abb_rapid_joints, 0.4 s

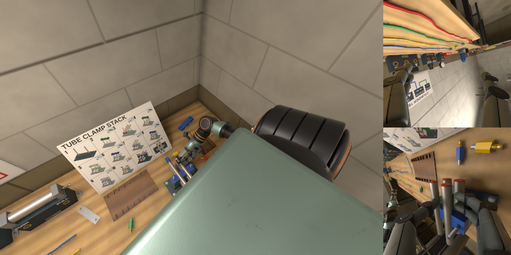R joints -16 33 95 78 -75 91, 353 -254 98, 9 69 -72, -13 -71 -69, 28, tips 0 -23 145, 12 22 147, -12 22 147. L joints -42 21 104 -74 -51 5, 302 502 133, 63 72 -29, -65 69 30, 126, tips 0 75 145, 12 -74 147, -12 -74 147. Torso joints 932. Base. Head -47 54. Camera 101 -54 824, 40 -43 -81, -73 -68 0
T_ROB_R: MoveAbsJ [-15.6,33.2,94.7,77.7,-74.7,90.9], vmax, fine, tool0;
T_ROB_R: g_MoveTo 27.9;
T_ROB_R: Set_thumb [0.0,-23.1,145.3];
T_ROB_R: Set_index [11.5,21.9,146.9];
T_ROB_R: Set_middle [-11.5,21.9,146.9];
T_ROB_L: MoveAbsJ [-42.0,20.6,104.1,-73.5,-51.0,5.3], vmax, fine, tool0;
T_ROB_L: g_MoveTo 126.1;
T_ROB_L: Set_thumb [0.0,75.1,145.4];
T_ROB_L: Set_index [11.5,-74.1,146.5];
T_ROB_L: Set_middle [-11.5,-74.1,146.5];
Set_torso [932.1];
Set_base [0.0,0.0,0.0];
Set_head [-47.2,54.0];

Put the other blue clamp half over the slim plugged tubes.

T_ROB_R: MoveAbsJ [-19.7,45.8,102.1,80.7,-68.8,86.0], vmax, fine, tool0;
T_ROB_R: g_MoveTo 28.1;
T_ROB_R: Set_index [11.5,22.2,147.1];
T_ROB_R: Set_middle [-11.5,22.2,147.0];
Set_base [0.0,-0.1,0.0];
